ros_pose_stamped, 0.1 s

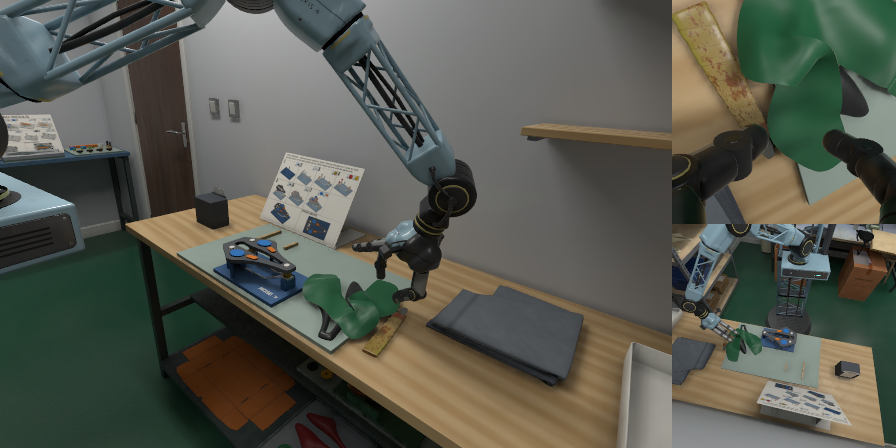R 616 -477 106, 12 36 -92, 40 83 38, 44, tips 0 -25 176, 30 124 158, 0 43 178, -30 125 157. Base. Camera -36 -726 514, 79 50 -36, 55 -84 4
pose: {position: {x: 0.6160, y: -0.4767, z: 0.1065}, orientation: {x: 0.214, y: 0.957, z: 0.193, w: 0.021}}
gripper: {position: 0.0441}
thumb: {thumb_x: 0.0000, thumb_y: -0.0248, thumb_z: 0.1759}
index: {index_x: 0.0303, index_y: 0.1240, index_z: 0.1577}
middle: {middle_x: 0.0000, middle_y: 0.0426, middle_z: 0.1779}
ring: {ring_x: -0.0303, ring_y: 0.1246, ring_z: 0.1571}
base: {forward: 0.0000, left: 0.0000, turn_left: 0.000}

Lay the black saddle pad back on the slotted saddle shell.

pose: {position: {x: 0.6307, y: -0.4647, z: 0.1189}, orientation: {x: 0.275, y: 0.951, z: 0.141, w: 0.023}}
gripper: {position: 0.0445}
thumb: {thumb_x: 0.0000, thumb_y: -0.0249, thumb_z: 0.1759}
index: {index_x: 0.0303, index_y: 0.1253, index_z: 0.1565}
middle: {middle_x: 0.0000, middle_y: 0.0429, middle_z: 0.1780}
ring: {ring_x: -0.0303, ring_y: 0.1237, ring_z: 0.1576}
